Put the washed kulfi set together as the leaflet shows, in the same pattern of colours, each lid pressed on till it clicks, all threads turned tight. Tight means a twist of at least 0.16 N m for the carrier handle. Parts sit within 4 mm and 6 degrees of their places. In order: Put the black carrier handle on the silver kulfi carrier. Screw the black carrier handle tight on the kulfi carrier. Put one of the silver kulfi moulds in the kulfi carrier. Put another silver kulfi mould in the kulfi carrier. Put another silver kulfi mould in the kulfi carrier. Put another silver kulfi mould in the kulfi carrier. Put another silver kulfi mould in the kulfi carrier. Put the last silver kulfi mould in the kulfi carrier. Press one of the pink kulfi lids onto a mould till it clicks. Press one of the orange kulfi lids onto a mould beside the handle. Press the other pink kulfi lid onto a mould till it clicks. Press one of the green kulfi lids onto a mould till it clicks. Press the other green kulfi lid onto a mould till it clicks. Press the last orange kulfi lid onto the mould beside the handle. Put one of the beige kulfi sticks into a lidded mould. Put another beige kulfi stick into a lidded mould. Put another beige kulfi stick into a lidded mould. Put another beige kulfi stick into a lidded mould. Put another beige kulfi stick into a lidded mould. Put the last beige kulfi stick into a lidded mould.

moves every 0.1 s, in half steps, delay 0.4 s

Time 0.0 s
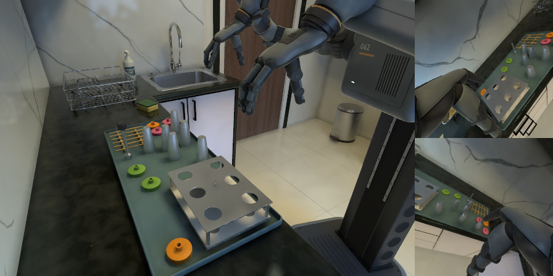C529 R513544460499600500402499479096t517487622i529606624m506607625r482607621e573532538 L531543362500600501598500522096t517513622i529394624m506393625r482393621e618530309

hold
B500500497
B500500489
B500500477
R501500504 B500500465
L500500506 B500500455
B500500446
L499498502 B500500438
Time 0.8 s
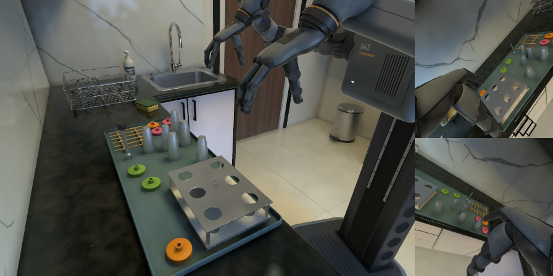C529 R513544462499600500402499481096t517487622i529606624m506607625r482607621e575532538 L530544364500600501598500520096t517513622i529394624m506393625r482393621e617530309

R501500502 B500500432
L501500502 B500500427
B500500423
B500500421
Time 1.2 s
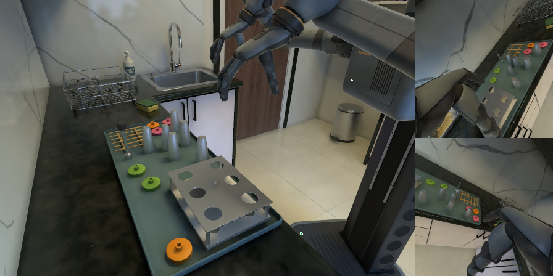C529 R519544482499600500400499495096t517487622i529606623m506607625r482607621e589532548 L521544383500600501600500506096t517513622i529394624m506393625r482393621e601530315

R502498501 B500500420
B500500421
B500500424
B500500429
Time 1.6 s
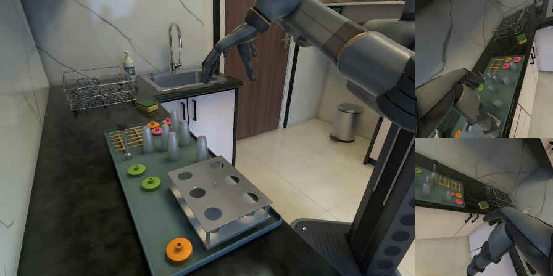C529 R533544512499600500401499517096t517487622i529606623m506607625r482607621e615532560 L513544414501600501599500484096t517513622i529394624m506393625r482393621e576530330

R499500498 B500500435
B500500443
B500500452
L499498496 B500500462
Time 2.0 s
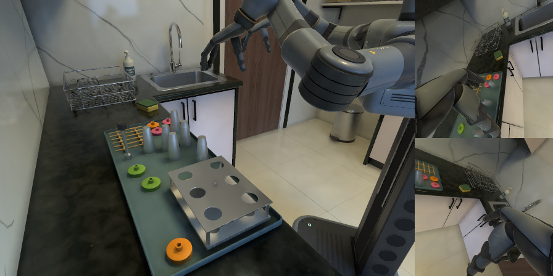C529 R554543538499600500408499540096t517487622i529606623m506607625r482607621e646532566 L512544448501600500592500461096t517513622i529394624m506393625r482393621e554530351

B500500472
R497500497 L499500496 B500500483
L499502496 B501500494
B508500500
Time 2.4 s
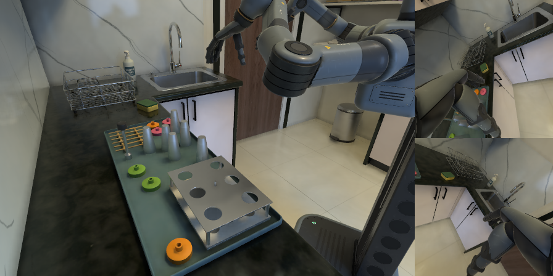C529 R573544553499600500416499554096t517487622i529606624m506607625r482607621e669532565 L516544471501600500584500446096t517513622i529394624m506393625r482393621e541530371

B520500501
B533500501
B544500500
B553500500
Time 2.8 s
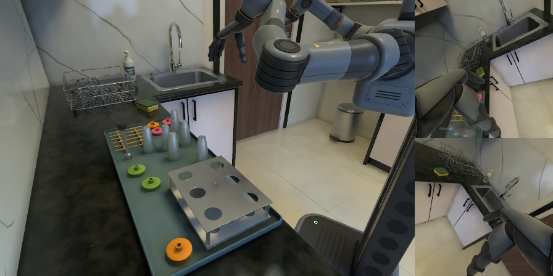C529 R577544557499600500418499558096t517487622i529606623m506607625r482607621e676532564 L518543477501600500582500443096t517513622i529394624m506393625r482393621e537530377

B559500499
B561500499
B559500499
B555500500
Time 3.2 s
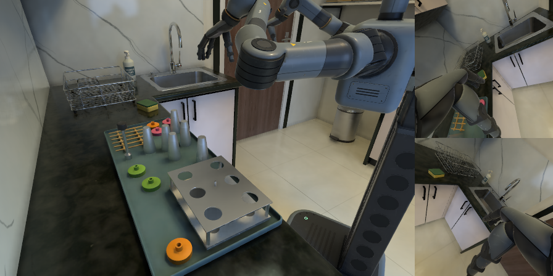C529 R564544565499600500418499558096t517487622i529606623m506607625r482607621e665532572 L505543485500600500582500443096t517513622i529394624m506393625r482393621e527530384

B548500500
B538500500
B527500500
B513500500
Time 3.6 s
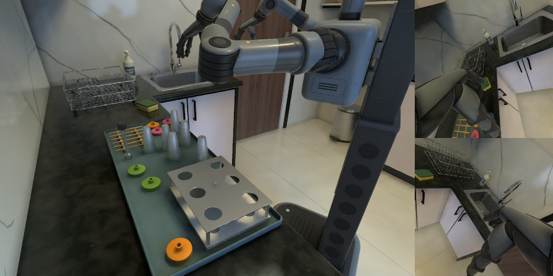C529 R543544581500600500418500558096t517487622i529606623m506607625r482607621e644532587 L483544501501600500582500443096t517513622i529394624m506393625r482393621e505530399

B503500502
B499500509
R503496497 B499500518
B500500528
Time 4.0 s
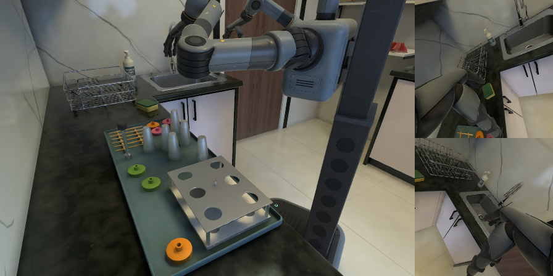C529 R530544590500600500418500558096t517487622i529606623m506607625r482607621e630532597 L470544510501600500582499443096t517513622i529394623m506393625r482393621e491530409

R493502498 L493502498 B500500536
B500500543
B500500549
R501498498 L503498497 B500500555
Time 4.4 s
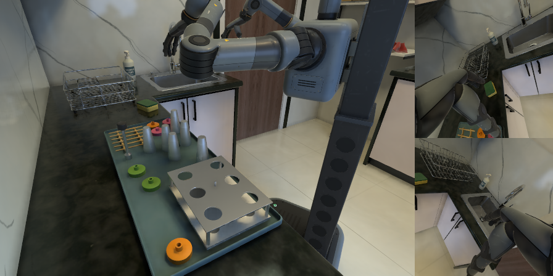C529 R527543586499600500417499555096t517487622i529606623m506607625r482607621e626532597 L470543504500600500584500445096t517513622i529394623m506393625r482393621e492530407

B500500562
B500500567
B500500572
L501500498 B500500576
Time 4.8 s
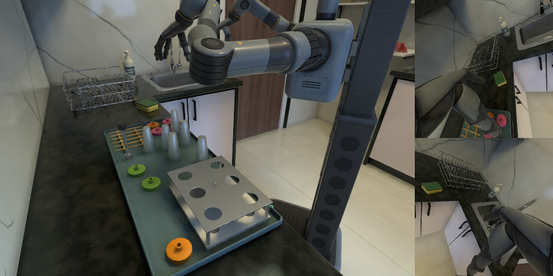C529 R511544574499600500410499543096t517487622i529606623m506607625r482607621e610532599 L466543485501600500590500457096t517513622i529394623m506393625r482393621e501530393

R501498498 B500500579
B500500582
B500500583
B500500583
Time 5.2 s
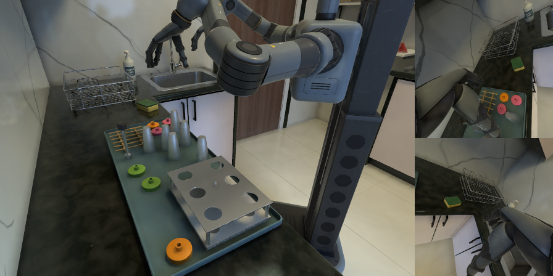C529 R491544552499600500403500524096t517487622i529606623m506607625r482607621e583532596 L465544456501600500597500477096t517513622i529394623m506393625r482393621e517530373

B500500583
B500500583
B500500581
B500500577
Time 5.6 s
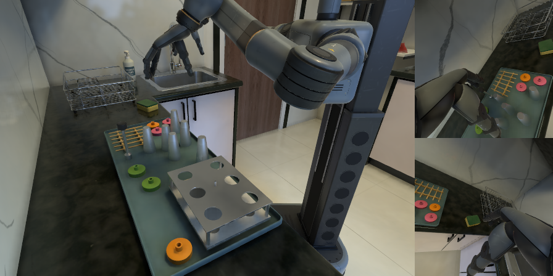C529 R474544520500600500400500500096t517487622i529606623m506607625r482607621e553532586 L472544421500600501600500501096t517513622i529394623m506393625r482393621e543530353

B500500572
B500500569
B500500563
B500500557
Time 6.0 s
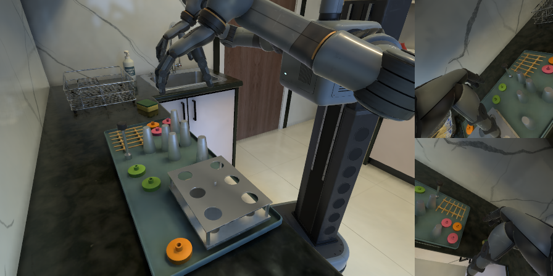C529 R465544486500600500403500475096t517487622i529606623m506607625r482607621e525532569 L488544389500600501597500526096t517513622i529394623m506393625r482393621e573530341

R501500502 B500500550
B500500543
B500500536
L499500502 B500500528
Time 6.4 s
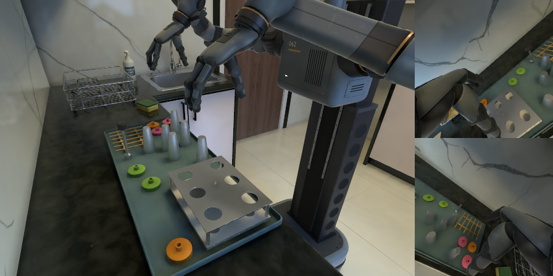C529 R464544456500600500410500456096t517487622i529606623m506607625r482607621e506532549 L506544366500600501590500545096t517513622i529394623m506393625r482393621e600530336

R499500502 B500500520
B500500512
R499500504 L497498503
hold
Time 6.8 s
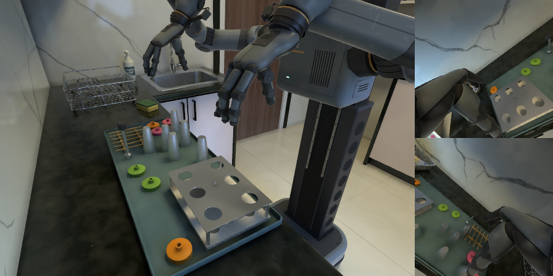C529 R467544439500600500416499445096t517487622i529606623m506607625r482607621e496532535 L520543354500600501583500555096t517513622i529394623m506393625r482393621e618530336

hold
hold
hold
hold
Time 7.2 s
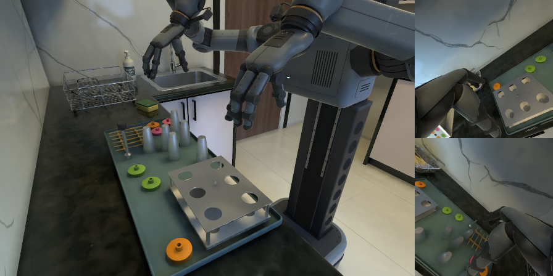C529 R468544435500600500418500443096t517487622i529606623m506607625r482607621e493532530 L523543352500600501581500558096t517513622i529394623m506393625r482393621e623530337

hold
Lr501513502
Lr504545493
Lr505561469
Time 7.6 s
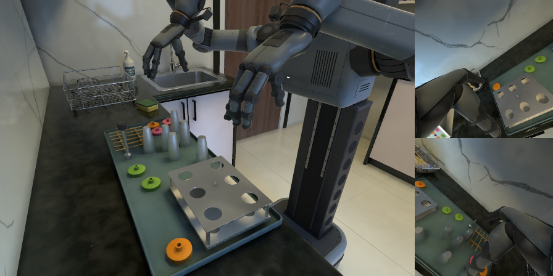C529 R467544435500600500418499443096t517487622i529606623m506607625r482607621e493532530 L523543352500600501582500558096t517513622i529394623m506393625r482393621e623530337

Lr503550451
Lr501524454
hold
hold
Lr500500496
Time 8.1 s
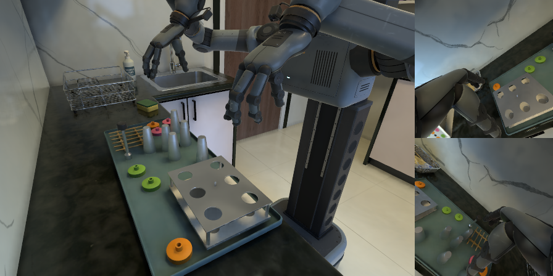C529 R467544435500600499418499443096t517487622i529606623m506607625r482607621e493532531 L522543352500600501582500558096t517513622i529394623m506393625r486436614e623530337

Lr500500498
Rr501487501
Rr503461495
Rr505439469
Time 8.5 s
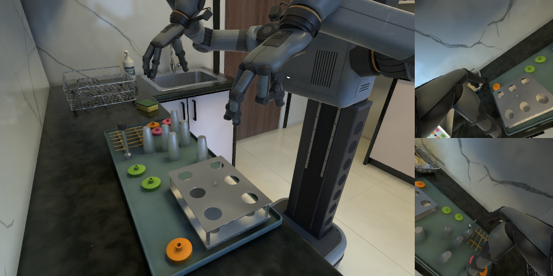C529 R467544435500600499418499443096t517487622i529606623m506607625r482607621e493532530 L522543352500600501582500558096t517513622i529394623m506393625r487460569e623530337

Rr504448452
Rr501473452
hold
Rr500500491
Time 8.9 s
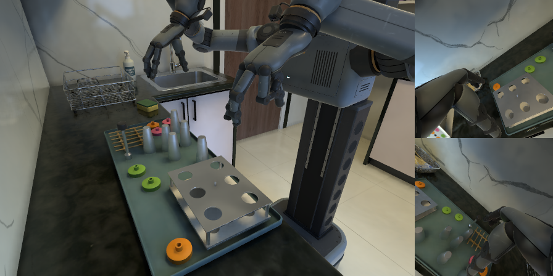C529 R467544435500600499418499443096t517487622i529606623m506607625r484581620e493532530 L522543352500600501582500558096t517513622i529394623m506393625r487460567e623530337

Rr500500497
R502500499
R505502494497500497500
R508502485491498492500
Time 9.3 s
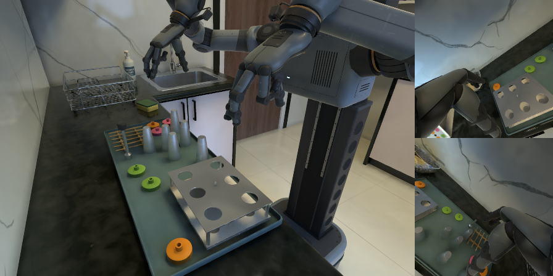C529 R467544435500600499418499443096t517487622i529606623m506607625r487540568e493532530 L522543352500600501582500558096t517513622i529394623m506393625r487460567e623530337

R514504477484498488500e502504499
R520504469479498483500e502504501
R524502462475498478500e502508506
R531498456469500473500e501514504
R533492449463502467500e502516499
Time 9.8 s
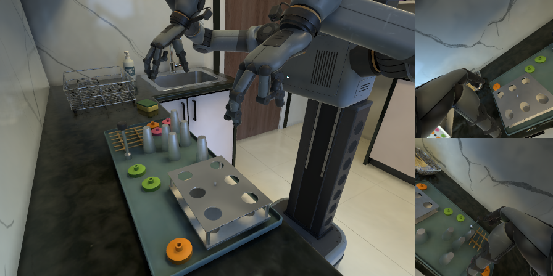C529 R468544433502600497418500442096t517487622i529606623m506607625r487540567e493533530 L523543352500600501582500558096t517513622i529394623m506393625r487460567e623530337

R534486446457502460500e504518501
R534476446453506453500e505518503
R531466447451510445500e504520507
R520450448446514436500e505526503
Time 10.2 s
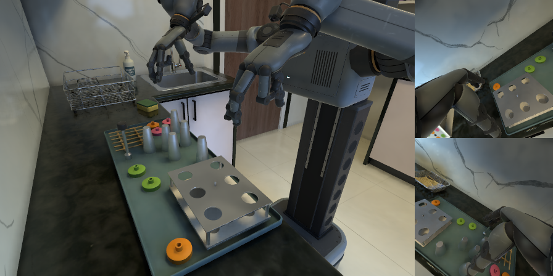C529 R474544425518596478419502441096t517487622i529606623m506607625r487540567e493535530 L523543352500600501582500558096t517513622i529394623m506393625r487460567e623530337

R503438453444518429500e506526505
R483430463440524424500e508526506
R458428477440530415500e510532507
R429430491440534409500e513534509
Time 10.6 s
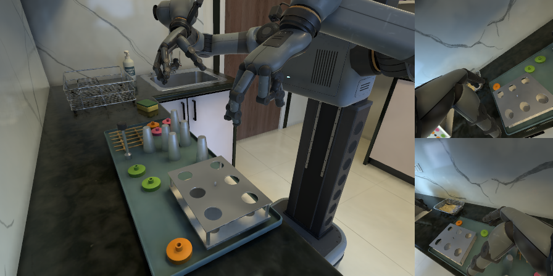C529 R483538411545572448419510443096t517487622i529606623m506607625r487540567e494539531 L523543352500600501582500558096t517513622i529394623m506393625r487460567e623530337

R400444506441538405500e512534507
R370460525440542399500e512532507
R354476542437544389500e511532503
R370476546433534384500e509534495
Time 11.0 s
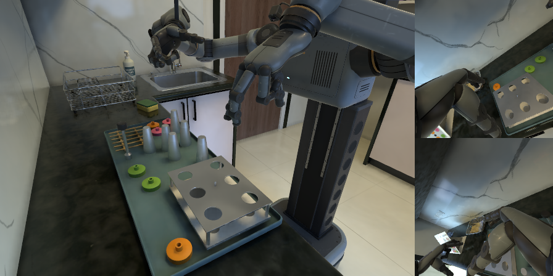C529 R480521402558511419421532448096t517487622i529606623m506607625r487540567e495544532 L522543352500600501582500558096t517513622i529394623m506393625r487460567e623530337

R407470537430518381500e504532484
R442474521432504380500
R466480504433494382500
R483494484437486383500
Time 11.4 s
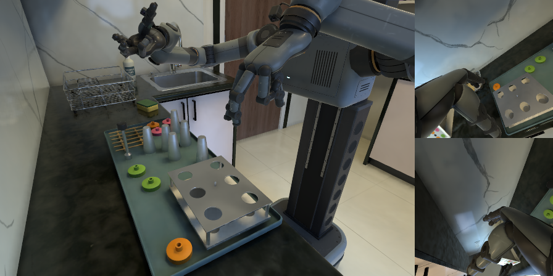C529 R452509407513443419442562447096t517487622i529606623m506607625r487540567e498551533 L522543352500600501582500558096t517513622i529394623m506393625r487460567e623530337

R483520470448484384500e486506458
R466552460462490382500
R449580461475500384500e475466464
R449594467482508387500e474454468
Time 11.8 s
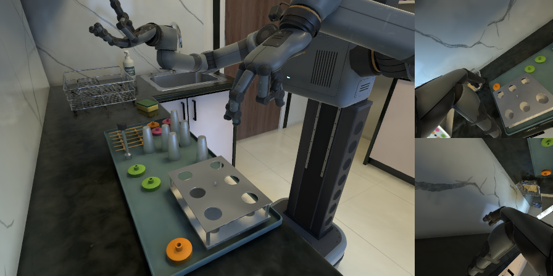C529 R434503414446428456495555416096t517487622i529606623m506607625r487540567e498557528 L522543352500600501582500558096t517513622i529394623m506393625r487460567e623530337

R458594477485516390500e476446474
R475588486489520397500e478446473
R490578495493524404500e483450478
R502568501495528410500e486450479
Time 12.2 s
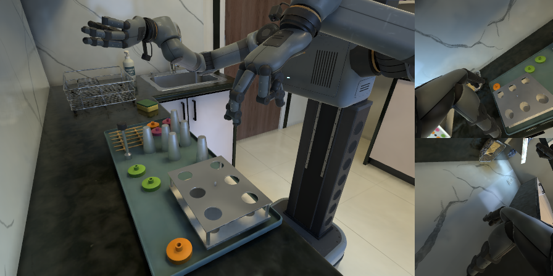C529 R425516407407484468530510405096t517487622i529606623m506607625r487540567e493555519 L523543352500600501582500558096t517513622i529394623m506393625r487460567e623530337

R510556505495530418500e489454482
R517546508497530426500e491458482
R520536511498530434500e495464489
R522526512500528442500e495462489
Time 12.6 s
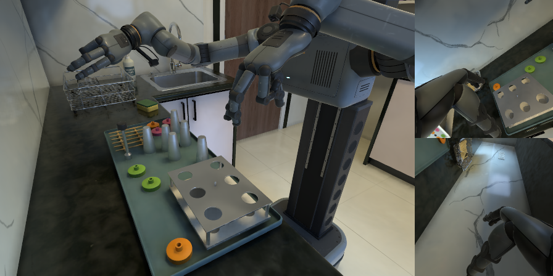C529 R420538404417553480511482402096t517487622i529606623m506607625r487540567e489545513 L522543352500600501582500558096t517513622i529394623m506393625r487460567e623530337

R524518512502526448500e497468490
R524512510502524456500e498470492
R519508509502520464500e498476492
R515504508502516472500e496482495
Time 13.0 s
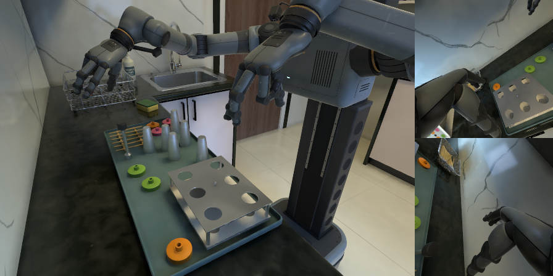C529 R424550406456589493477481404096t517487622i529606623m506607625r487540567e487535510 L522543352500600501582500558096t517513622i529394623m506393625r487460567e623530337

R512502507502514479500e499488496
R510500505502510485500e499494498
R507500502502504491500e500496500
hold
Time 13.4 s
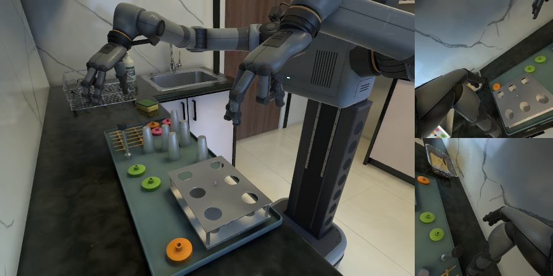C529 R430554408485599498457492410096t517487622i529606623m506607625r487540567e486529508 L522544352500600501582500558096t517513622i529394623m506393625r487460567e623530337

hold
R500498500t500501500 Lt500499500
R500496500500498500500t500506502i499494501m500494500 L499498498501502502500t500494502i499506501m500506500
R500496500500494500500t500511502i499489501m500488500 L496498495501504504500t500489502i499511501m500512500
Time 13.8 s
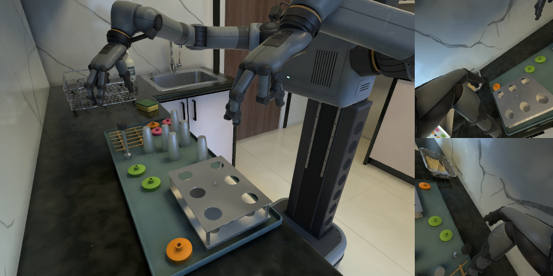C529 R433554409500600500449500414096t517487622i529606623m506607625r487540567e486527507 L522543352500600501582500558096t517513622i529394623m506393625r487460567e623530337

R500500500498492501500t500514502i499489501m500488500 L493506492504504505500t500486502i499511501m500512500
R500504500498490501500t500511500i499488500m500488500 L493516490504506507500t500489500i499512500m500512500
R500508500500488500500t500509499i499488500m500488500 L492526488505508509500t500491499i499512500m500512500
R502510499500488500500t500509499i499489500m500488500 L492530488505510509500t500491499i499511500m500512500
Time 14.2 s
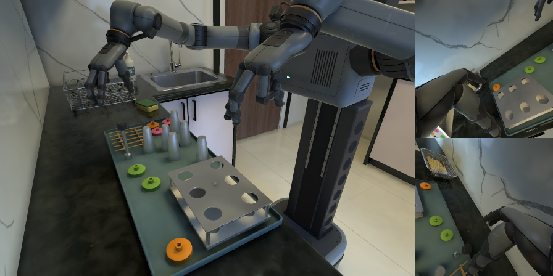C529 R433554409500600500450500414096t517490623i529602624m506604625r487540567e486527507 L522543352499600501582500557096t517510623i529398624m506396625r487460567e623530337

R502510499500486500500t500512500i499489500m500488500 L492536486505510511500t500488500i499511500m500512500
R500512500500482500500t500505500i500499500m500499500 L490538486506510513500t500487500i499512500m500512500
R500514500501482502500t500515499i500494499m500495499r500500498 L490540486506512513500t500489500i499512500m500512500
R502516499500480500500t500502500i500497500m500496500r500499500 L490540486506512513500t500490500i499512500m500512500
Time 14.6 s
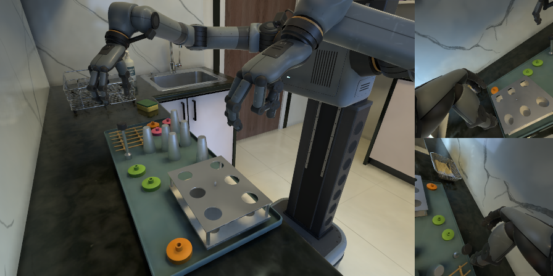C529 R433555409500600500457500410066t517505624i527587625m506588625r487540567e486528507 L520547350494600505585503553066t517495624i527413625m506412625r487460567e626532337

R500514500500480500500t500503500r500500501 L492542486508510512500t500491500i499506500m500505500
R500514500500480500500t500508499i500494500m500494499r500500499 L492542486508510512500t500492500i500505500m500505500
R500514500500480500500t500499500i500499500m500499500r500501500 L490540488506512513500t500495499i500505499m500504499r500500499
R499514498498480501500t500499500 L490540488506512513500t499500500i500502500m500502500r500501500
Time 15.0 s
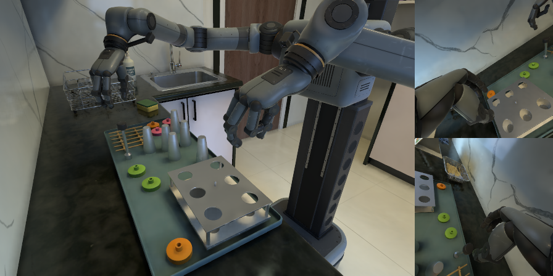C529 R433558409499600500469500405047t517517623i527579624m506581624r487540566e486529506 L518556347485598510589509545038t517482623i526427625m506427625r487460567e632537338

R500514500499480502500r500500501 L490542488508512512500t500499500i500502500m500501500r500500501
R500516500501480502500 L492542488508512512500t501490498i500505499m500505499r500500498
R502516499500480500500t500499500 L492542488506512515500t500499500i500499500m500501500r500499500
R500514500500480500500 L492542488506510515500m500499500
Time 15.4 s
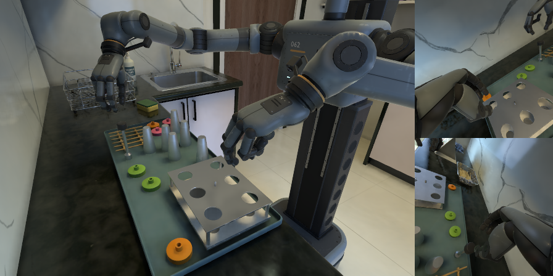C529 R433561409500600500484499401039t517520623i526575625m506575624r487541566e486531504 L515565344477596516591515538022t517473623i525435625m506434624r487460566e637542339

R500514500500482500500 L493542490506510513500t499504501r500500501
R500510500500484500500 L493540492507512510500
R500510500500486500500 L493538492507510510500
R500510500500488500500 L494532493505508511500
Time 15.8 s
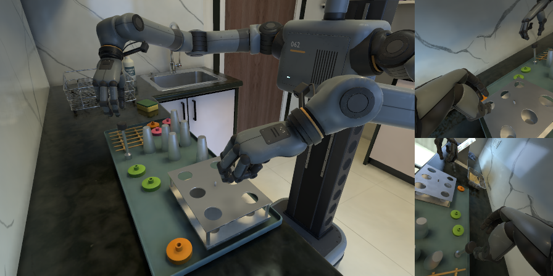C529 R433564409499600499500499400043t517517623i526576625m506577624r487540567e486532501 L513574342470592523592522531016t517469623i525437624m506436624r487460566e640547341

R500508500500490500500 L496528495505508509500
R500506500500494500500 L499524496502506506500
R500506500 L500516500501504504500
R501508502 L500512500
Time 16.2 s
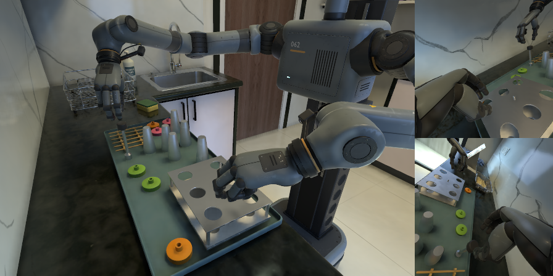C529 R433567409499600499512499401043t517517623i526576625m506577624r487540567e486533498 L512582340464588531592529525022t517472623i525434625m506434624r487460567e640552343

L500506500
hold
hold
hold
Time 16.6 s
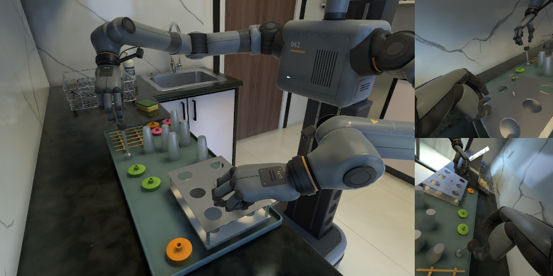C529 R433568409499600499516499401043t517517623i526576625m506577624r487540567e486534497 L511587339462586534592532522022t517473623i525434625m506433624r487460567e640555344

R500518506502498499500t500505500i500495500m500495500
R499536511
R500538508502500499500i500495500m500495500e500510508
R501526504t500504500i500495500m500495500e500502508
R501512502t500503500i500495500m500495500
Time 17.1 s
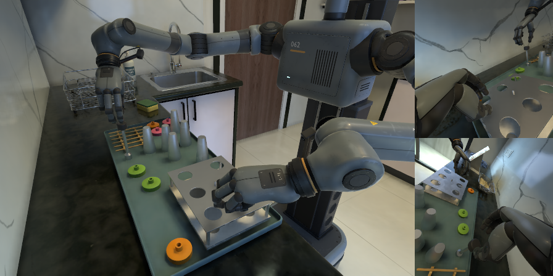C529 R433569409499600499516499401043t517517623i526576625m506576624r487540567e486534497 L511587339462586534592532522022t517473623i525434625m506433624r487460567e640555344

Rt500503500i500495500m500495500
Rt500503500i500495500m500495500
Rt500504500i500495500m500495500
Ri500495500m500495500
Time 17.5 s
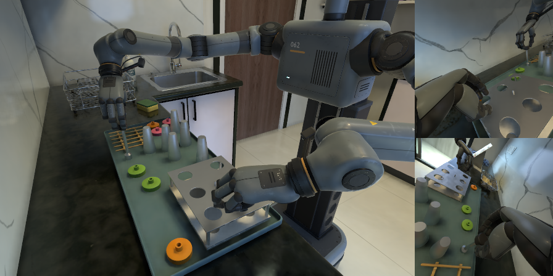C529 R433576411500600500516500401031t517522623i526570625m506570624r487540567e486536498 L511587339462586534592532522022t517473623i525434625m506433624r487460567e640555344

Rt500501500i500499500m500499500
Rt500509498i500497499m500497498r500500499
R500502500t501517496i499493498m500494497r500500497
Rt502522494i499490497m500491496
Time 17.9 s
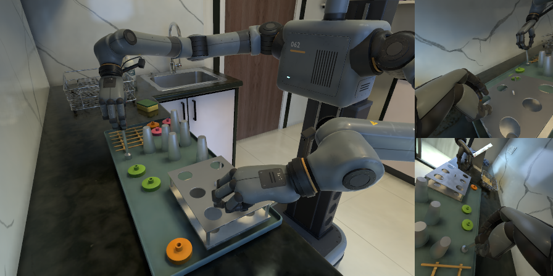C529 R433576411499600500516500401024t517525624i525564625m506565625r487540567e486536498 L511587339462586534592532522022t517473623i525434625m506433624r487460567e640555344

Rt502520494r500500497
R500498500t502521494i499488496m500489496r500500497
R500490500
R500480500r500500497
R500472500
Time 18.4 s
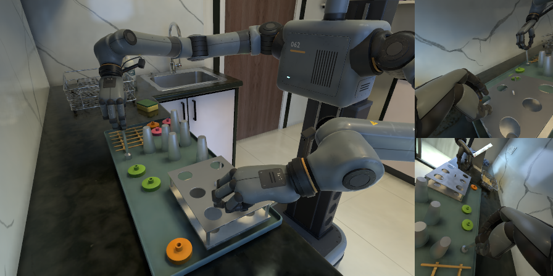C529 R433576411499600500516500401021t517527623i525564625m506564624r487541564e486536498 L511587339462586534592532522022t517473623i525434625m506433624r487460567e640555344

R502468499r500500497
R508458493500496500500
R523450485500488500500
R552450462500476500500i499489497r500501498
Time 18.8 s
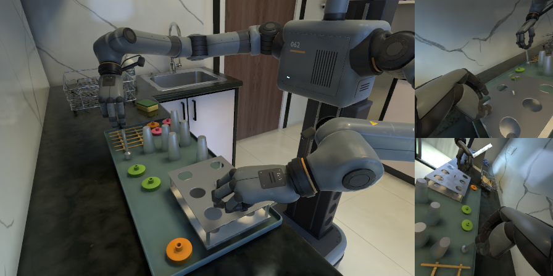C529 R433575411500600500516500401020t517527623i525563625m506564624r487541561e486536498 L511587339462586534592532522022t517473623i525434625m506433624r487460567e640555344

R581458441500466500500
R597466431502460499500
R600472427502460499500t503521494r500502499e507486446
R600476427500460500500e510488441
